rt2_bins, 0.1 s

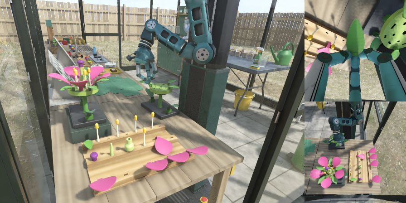R 184 -73 228, -16 19 -97, -98 5 17, 2, tips 0 -13 151, 11 7 151, -1 1 145. Base. Camera 672 646 509, -53 -74 -41, -83 56 4

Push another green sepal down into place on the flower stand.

0 118 119 127 121 125 115 255 128 128 128 128 127 128 128 128 128 128 128 128
